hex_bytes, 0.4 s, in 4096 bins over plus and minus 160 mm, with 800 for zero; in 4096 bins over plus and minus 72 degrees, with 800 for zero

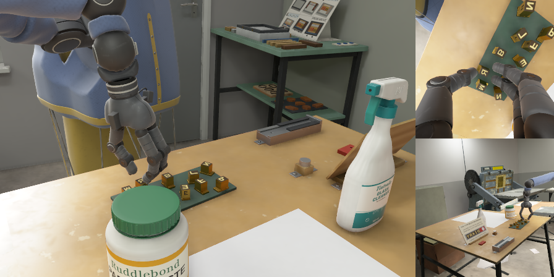R -137 395 707, 13 99 8, 87 -7 -48, 31, tips 0 -28 176, 15 26 178, -15 26 178. Base. Camera 456, 1 41 91, 100 -2 0

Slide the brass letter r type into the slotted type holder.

7F67F782A806806800CC0800800800800800800800800800800800800
